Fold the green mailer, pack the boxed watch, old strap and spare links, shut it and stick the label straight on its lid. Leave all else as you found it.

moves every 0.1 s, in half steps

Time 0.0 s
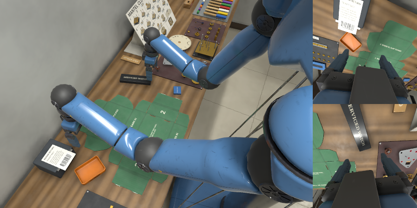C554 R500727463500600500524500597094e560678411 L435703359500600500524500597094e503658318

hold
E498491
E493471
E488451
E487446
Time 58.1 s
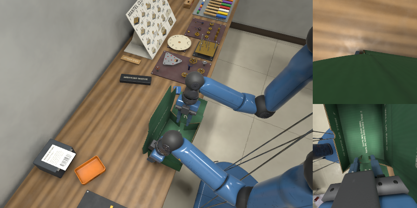C554 R536733391489597477408499540035e618701393 L502743354469594516545500590034e582701297

hold
L499502503500500500466
hold
L497502503
hold
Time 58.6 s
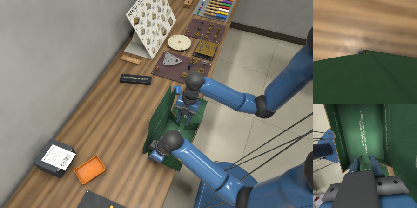C554 R536733391489597477408499540035e618701393 L502743354469594516545499590014e582701297

hold
hold
L499502503499500496500
L504504500493500488500
L510506498488502475500
L514508497482502464500
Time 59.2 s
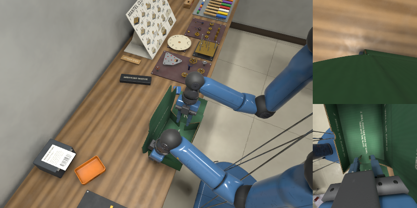C554 R536733391489597477408499540035e618701393 L503744354475596513544500590014e580701299

L513510495481502462500
L513510495481502462500
R504516505501502497464 L513510495482500464500
R506488504500506504500 L509508496486500473500
R507460506497514510500 L506508500
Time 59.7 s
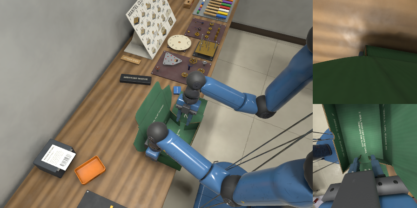C554 R537731391486596478409496542037e619702392 L505744352499600501544500590013e570698306

R511454511493524509500 L506510500496500489500
R513464518490530506500
R515472522488534502500
R514474525488534502500
R514476525488534502500
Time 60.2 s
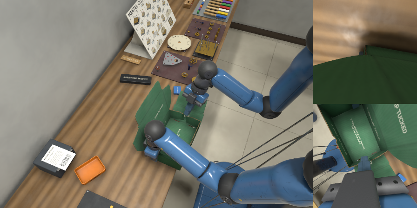C554 R540721396473593475425496566000e625702392 L505744353501600499544500590013e568698307

R514476525490534502500
R514476525490534502500
R514478525488534502500
R514484527485534501500
R515488528483532500500
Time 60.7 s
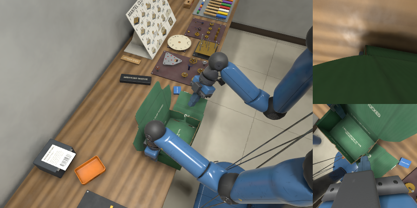C554 R544715403464590475448503585000e630702391 L505744353501600499544500590013e568697307

R516494530480528499500
R515498533478528498500
R515498533478528498500
R515498533478528498500
R515498533478530500500
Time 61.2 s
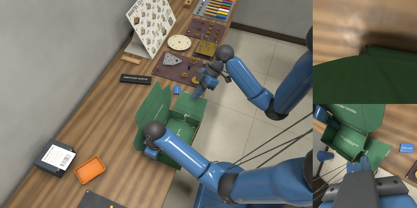C554 R549713412457584468477524594000e631702390 L505744353501600499544500590013e568698307

R514500531479530502500
R513502529479530502500
R513502527478528500500
R512506525478528498500
R510510522477526496500
